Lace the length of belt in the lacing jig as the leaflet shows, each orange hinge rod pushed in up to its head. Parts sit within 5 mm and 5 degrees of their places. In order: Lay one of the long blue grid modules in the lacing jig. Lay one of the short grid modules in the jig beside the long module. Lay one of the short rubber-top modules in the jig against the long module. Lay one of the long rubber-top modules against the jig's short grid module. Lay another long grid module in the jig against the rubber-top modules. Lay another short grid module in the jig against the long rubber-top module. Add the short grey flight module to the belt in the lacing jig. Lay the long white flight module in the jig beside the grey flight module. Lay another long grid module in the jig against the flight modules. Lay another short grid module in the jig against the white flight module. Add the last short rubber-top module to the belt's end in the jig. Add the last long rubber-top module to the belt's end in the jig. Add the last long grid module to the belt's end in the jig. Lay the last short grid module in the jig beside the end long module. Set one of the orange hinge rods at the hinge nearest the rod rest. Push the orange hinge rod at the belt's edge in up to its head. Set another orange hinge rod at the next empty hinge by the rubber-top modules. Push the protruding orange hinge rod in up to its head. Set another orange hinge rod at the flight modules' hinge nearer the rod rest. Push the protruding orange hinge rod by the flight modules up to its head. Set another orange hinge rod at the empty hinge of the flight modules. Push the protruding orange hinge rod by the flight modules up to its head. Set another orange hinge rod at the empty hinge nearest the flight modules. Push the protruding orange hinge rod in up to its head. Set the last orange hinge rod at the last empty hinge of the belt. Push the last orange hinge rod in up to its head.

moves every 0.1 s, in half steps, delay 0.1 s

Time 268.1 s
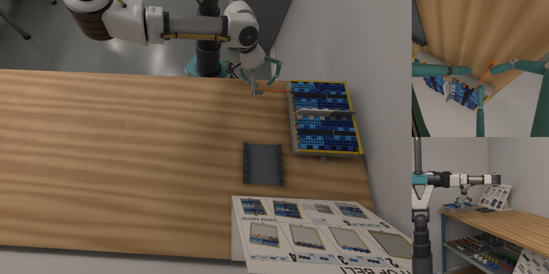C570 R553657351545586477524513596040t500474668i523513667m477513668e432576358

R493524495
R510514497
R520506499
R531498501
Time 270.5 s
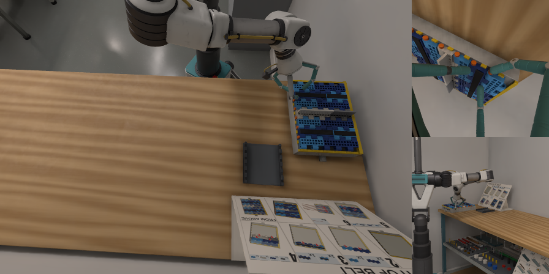C570 R586659347551582472528515595042t500472667i524514667m476514667e469570345

R434442501510494522500t500499500
R432444501517490530500
R434446501519488536500
R436446500520488541500
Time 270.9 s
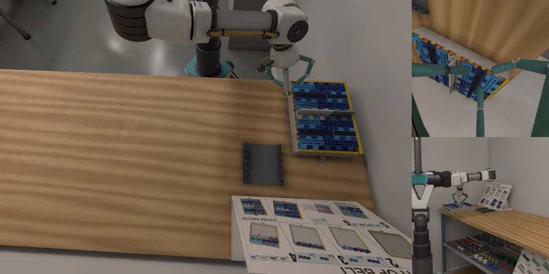C570 R574651347540589479523512597046t500471667i525515667m475514668e460568347

R436448500518486542500
R434448501518486542500e508478501
R436448503517488540500e513476500
R440452502516488539500
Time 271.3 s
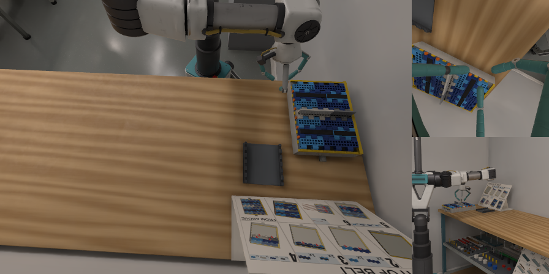C570 R562643348519598492512505599046t500471667i525515667m475514668e459565347

R447460501512490534500
R466474502507494525500
hold
R494494502
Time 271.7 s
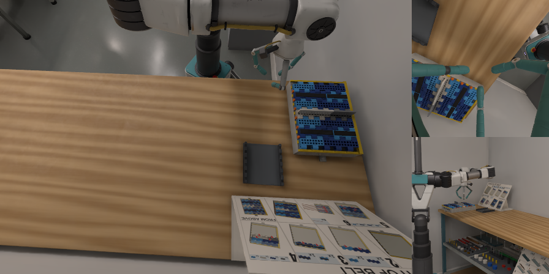C570 R552637348501600500507500600046t500471667i525515667m475514668e462562347

hold
R500496503500500500500
hold
hold
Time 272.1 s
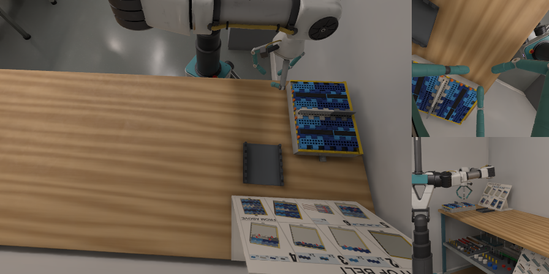C570 R552637348500600500507500600046t500471667i525515667m475514668e463561347

R500498503
hold
hold
hold
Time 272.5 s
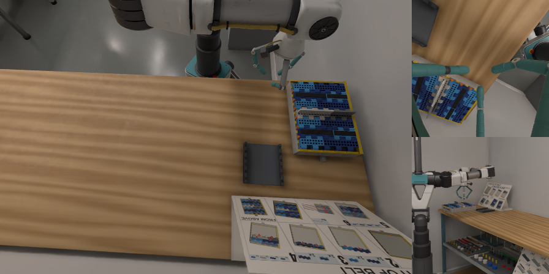C570 R552636348500600500507500600046t500471667i525515667m475514668e463561347

done
